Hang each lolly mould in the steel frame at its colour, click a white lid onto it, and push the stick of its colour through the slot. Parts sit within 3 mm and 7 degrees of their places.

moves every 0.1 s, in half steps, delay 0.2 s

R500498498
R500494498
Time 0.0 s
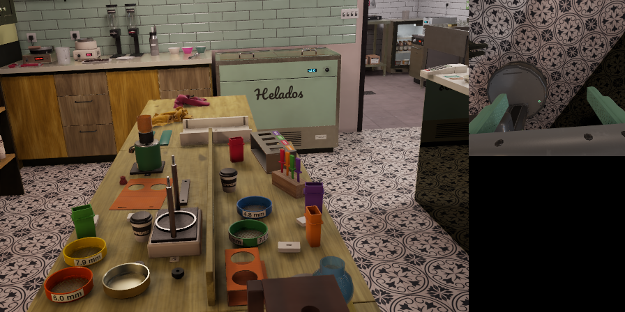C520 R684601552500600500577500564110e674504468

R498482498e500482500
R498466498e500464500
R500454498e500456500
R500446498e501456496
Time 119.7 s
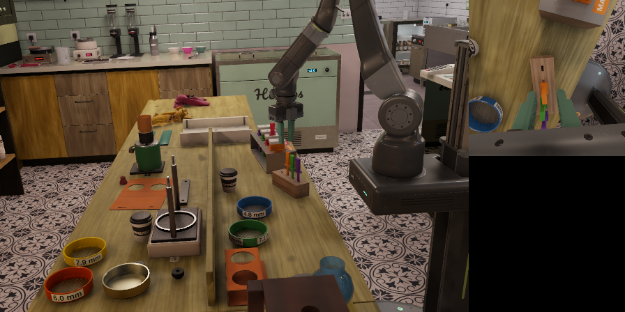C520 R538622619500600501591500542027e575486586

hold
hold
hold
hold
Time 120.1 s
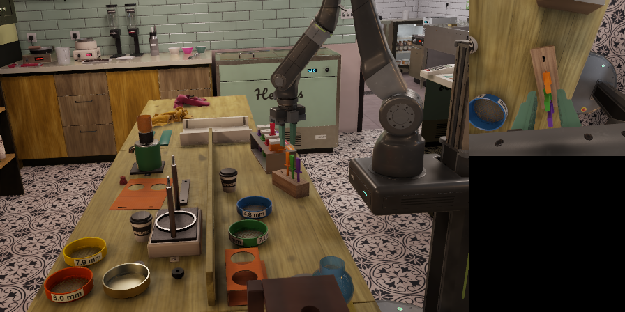C520 R538623616500600500592500539027e575485585

hold
R500500500
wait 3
R502512500500496502500
R502528500500492502500
R502540500502492500500
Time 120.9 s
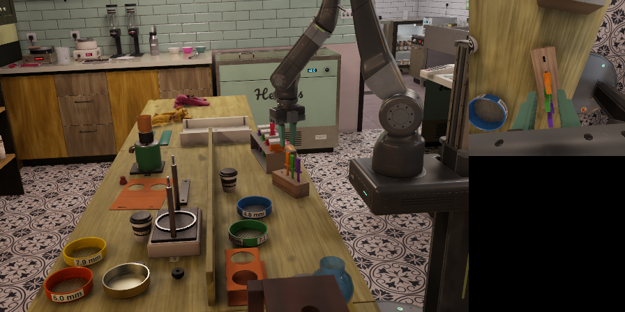C520 R538623617500600500592500540027e574486585

R502546500502492500500
R500540498
R500530498
R502516498
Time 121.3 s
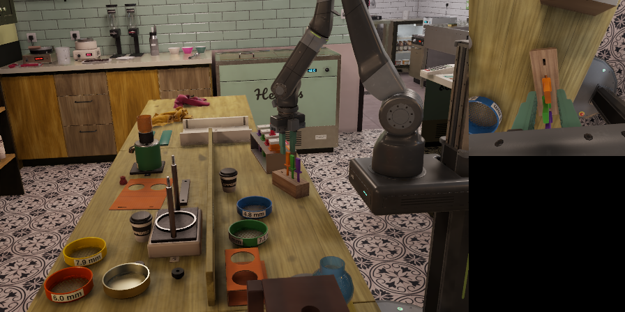C520 R538632617500600500589500545027e565491589

hold
hold
R502498498500500500473
hold
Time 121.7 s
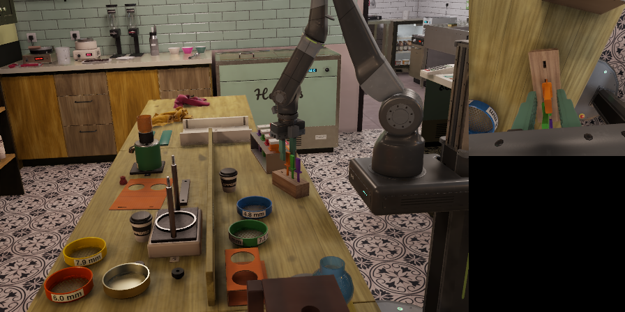C520 R538635617499600500589500545027e563492589

hold
hold
hold
hold
R502498500
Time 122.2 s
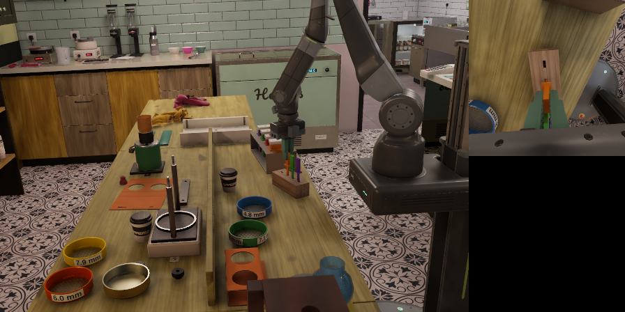C520 R538635617499600500589500545007e563492589

R502488500
R500472500
R500446498
R502426498500498500500
R502426502500486500500
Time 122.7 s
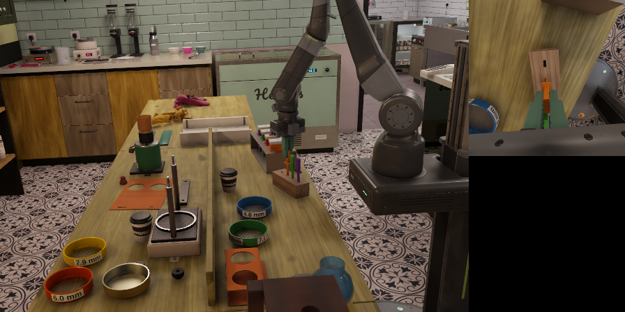C520 R538631617500600500589500545007e569488587

R501436508500472500500
R500446516500466500500
R499452522500464498500
R496460530500464498500
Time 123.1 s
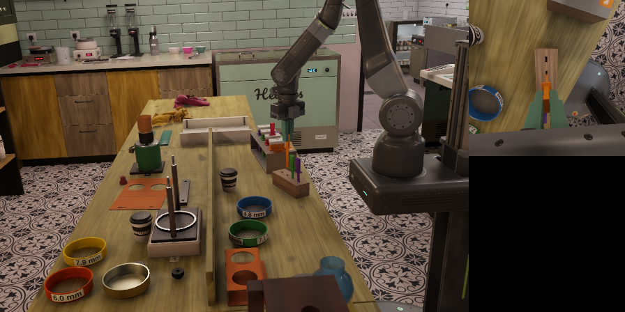C520 R538616618499600500582501557007e582483583

R495466538500464500500
R496476546500464500500
R496484548500464500500
R495490550500464500500
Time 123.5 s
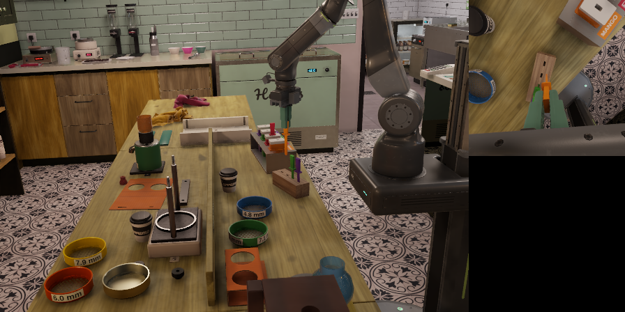C520 R537608626500600500563501578007e585482585

R495492552502464500500
R495494552502464500500
R495494550500464500500
R495494550500464500500
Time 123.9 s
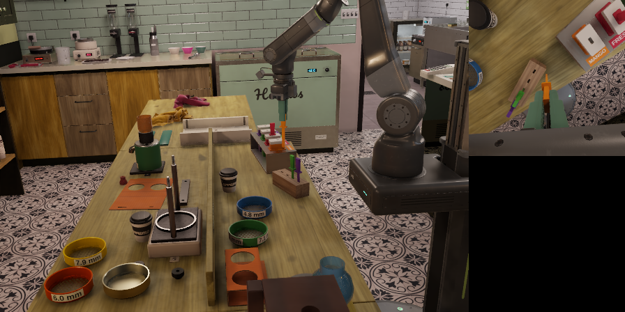C520 R536606637500600500539500592007e583484590

R493494552502462500500
R495494552502462500500
R495494550500464500500
R495494552500466500500
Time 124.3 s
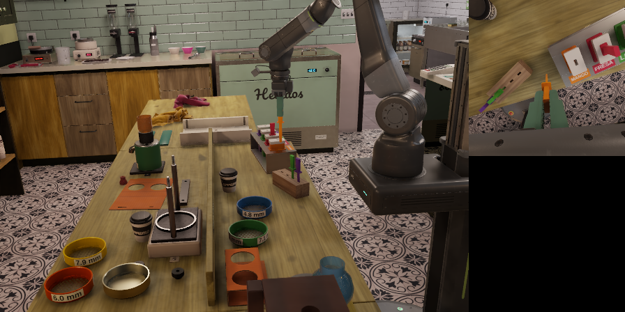C520 R534605649500600500512500599007e580486596

R495496550502466500500
R497498540502476500500
R498498528500488500500
R498498514
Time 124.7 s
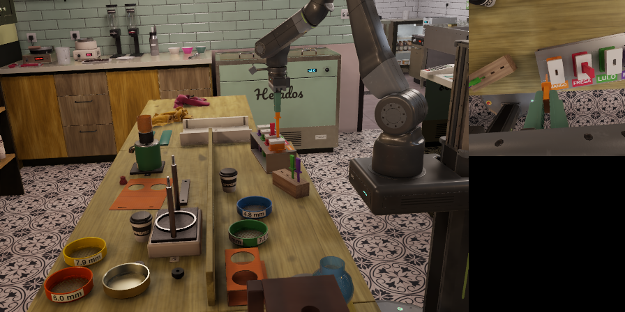C520 R533604661500600500485500599007e577489602

R499498504
hold
hold
hold
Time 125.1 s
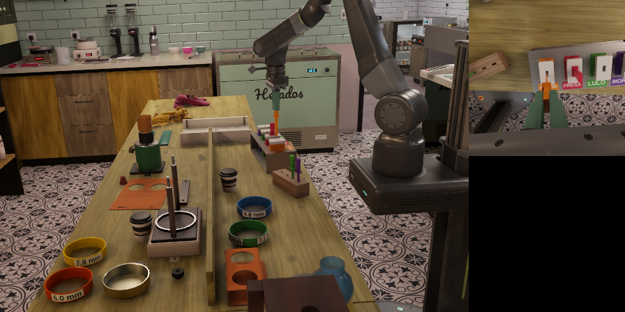C520 R533604663500600499483501599007e576489603

R503510496
R503522496502500500500
R500526498
R500528498
R500538498
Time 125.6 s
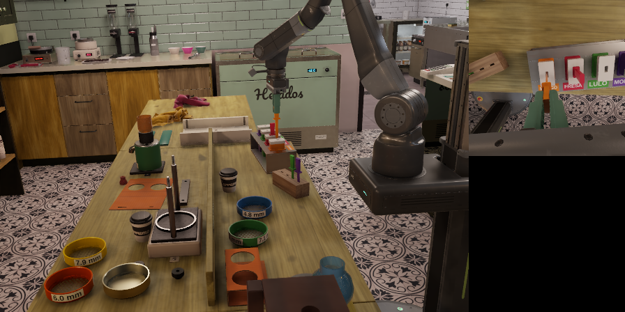C520 R533608663500600500484500599007e575491604

R502550498
R500560498
R500562498
R500554498
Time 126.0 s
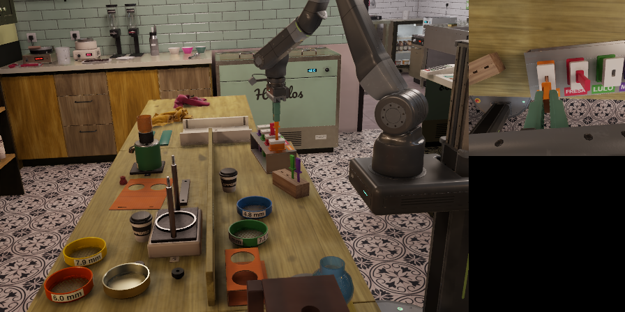C520 R533619663500600500484500599007e570494608

R500544498
R500534498
R500524498
hold
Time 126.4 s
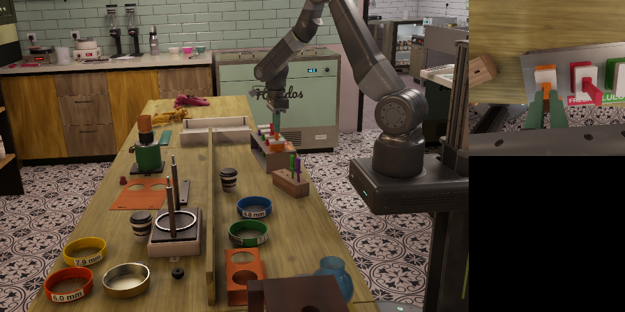C520 R533627663500600500483500599007e566498612

R500504498
R500496498
R500490498
R500488498
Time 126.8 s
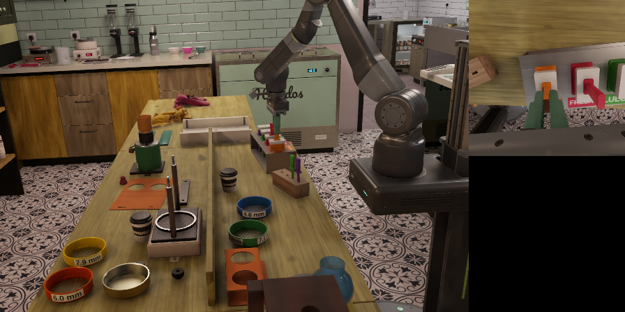C520 R533627663500600500484500599007e566498612

hold
hold
hold
R502504498
R502510498500500500517
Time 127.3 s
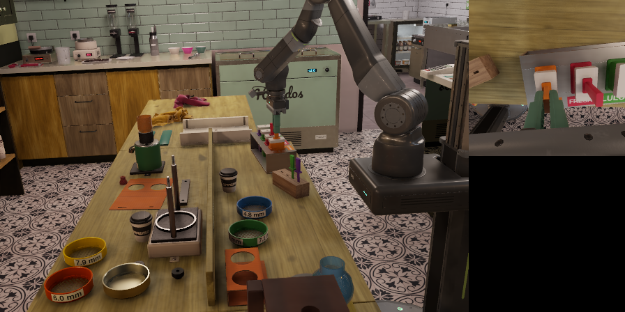C520 R533626663500600500483500599007e567497611

hold
R500500498
hold
hold
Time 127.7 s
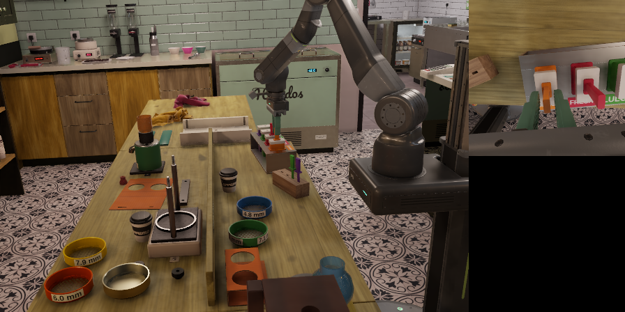C520 R533627663500600500483500599024e566498612

R502486498
R502470498
R503458494
R504454488500504500503
R506464471500516500500
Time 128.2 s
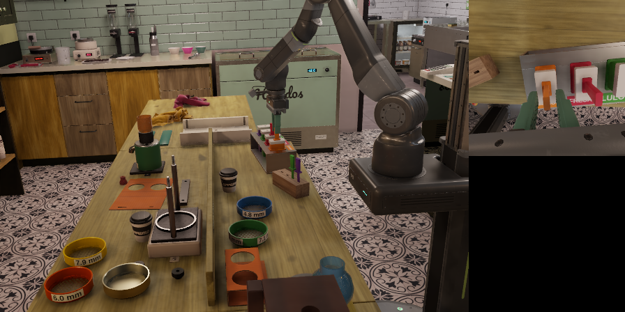C520 R533623663500600500483500599024e568496610

R508480455500530500500
R507492446500536500500
R507498446500538500500
R509502449500538500500
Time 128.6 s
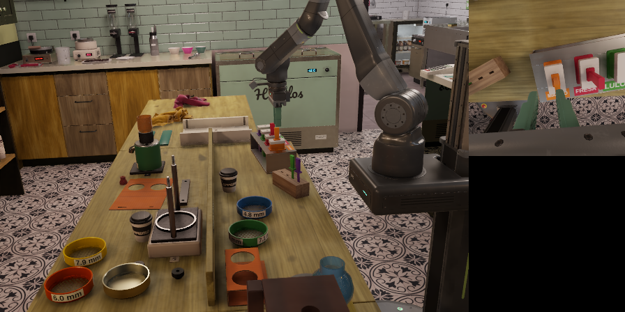C520 R534617656500600500499500600027e572491603

R509502449500538502500
R509504447500538502500
R509504447500536500500
R509506449500536500500
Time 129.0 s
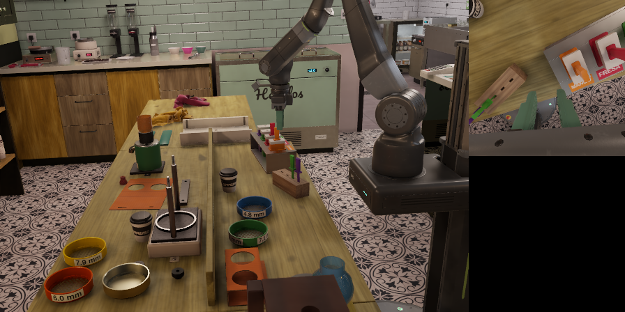C520 R535617645500600500528500596027e574488597

R509506449500538500500
R509506447500538500500
R509506447498538500500
R509506449498538500500
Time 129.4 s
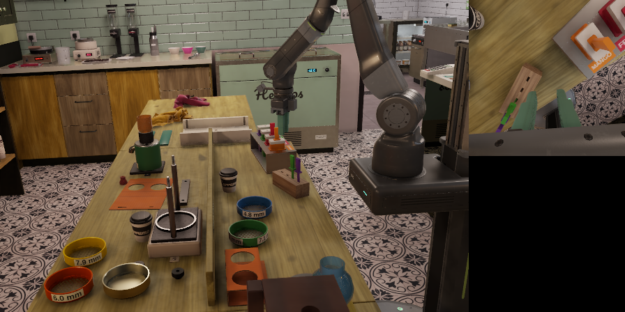C520 R537619634500600501554499584027e576486591

R509506449500538500500
R507506448500538502500
R509506449500538502500
R509508449500536500500
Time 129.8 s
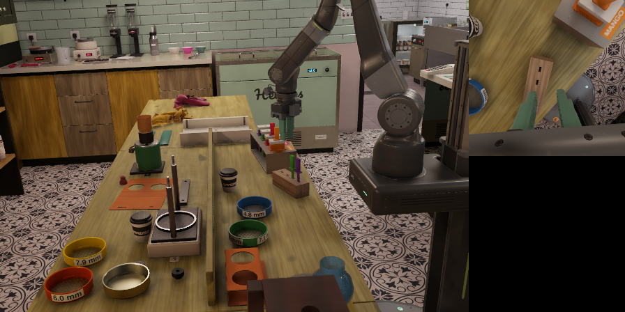C520 R539621621500600500578500563027e577485586

R509508449498534500500
R506508456498526500500
R506506469500514500500
R504504482500506500500
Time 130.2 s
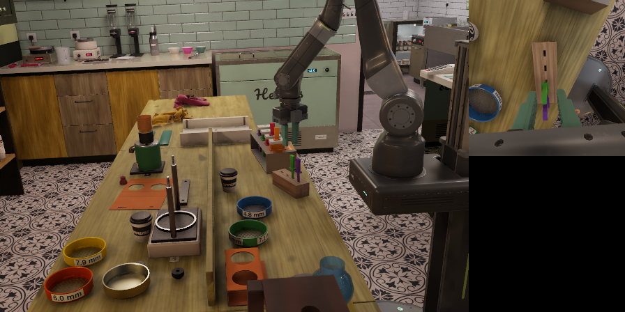C520 R540622611500600500590500543027e577484581

hold
hold
hold
R502512500500496500500
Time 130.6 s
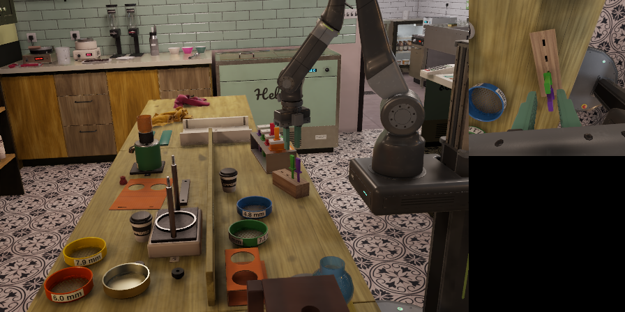C520 R541623608500600500592500539027e577484581

R504528503500492500500
R504540503500492500500
R502546500500494500500
R502542498
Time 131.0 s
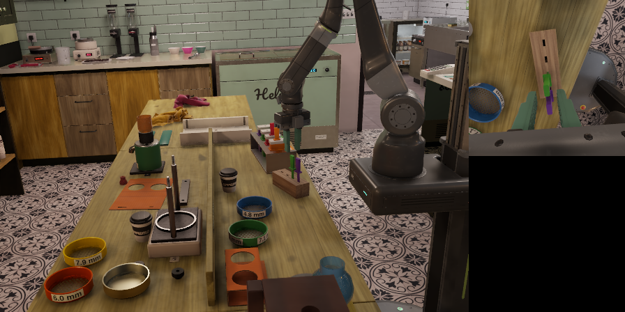C520 R541628609500600500590500543027e572486582

R502530498
R502516500
hold
hold
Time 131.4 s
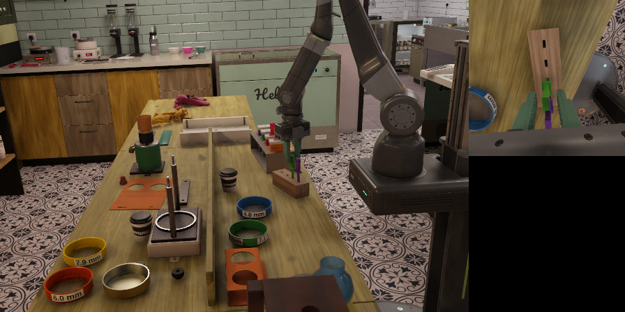C520 R541636609500600500590500544027e564490585

R500498498500500502473
hold
hold
hold
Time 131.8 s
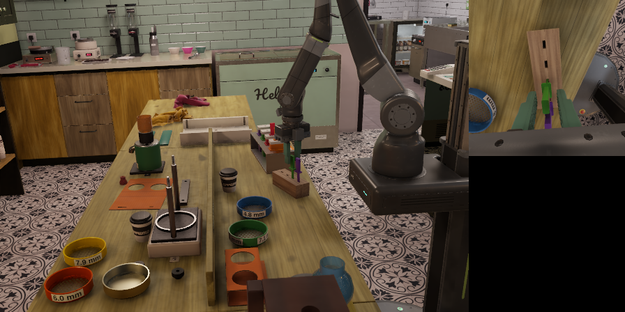C520 R541636609500600500590500544027e564490585

hold
hold
hold
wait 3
R502496498
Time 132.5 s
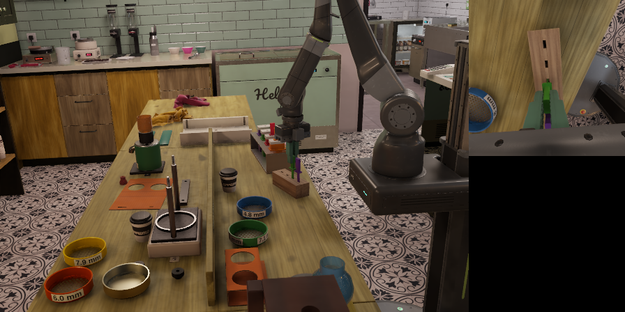C520 R541636609500600500590500544007e564490585

R502486498
R502472500
R500446500
R500422500500498500500
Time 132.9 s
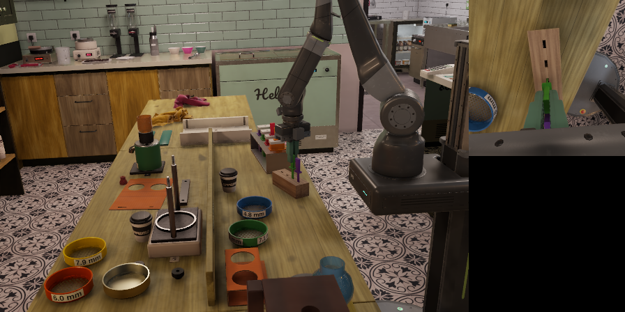C520 R541634609500600500590500544007e567489584

R501406506500488500500
R500402516500478500500
R495406536500472498500
R490418557500466498500
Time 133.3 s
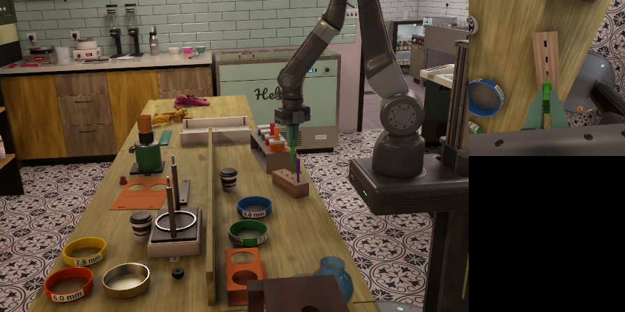C520 R541616610499600500587501550007e587481579

R487438579500464500500
R486458593500464500500
R485470599502464498500
R483474601502464500500
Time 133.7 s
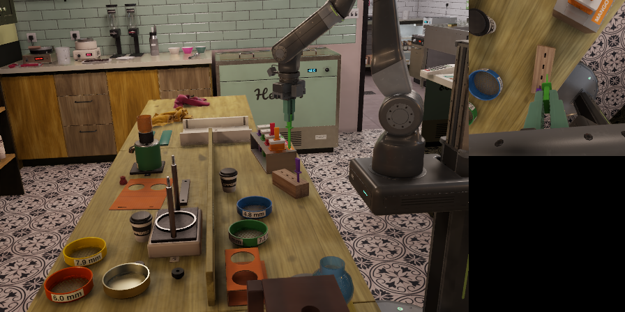C520 R539600624499600499571501570007e592480581

R485472599502464500500
R485472599502464500500
R485472599500464500500
R485474599500464500500
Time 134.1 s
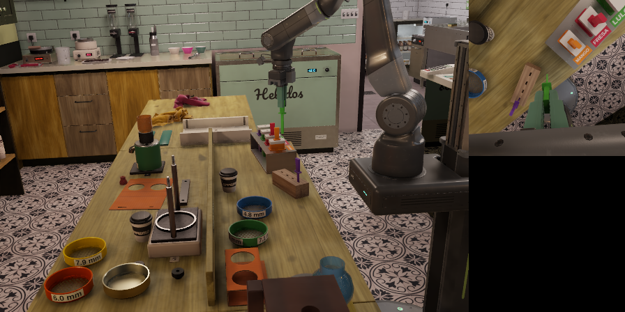C520 R535593649500600500547500588007e586483591

R485474599502464500500
R485474599502464500500
R485480599502464500500
R485492599502464500500
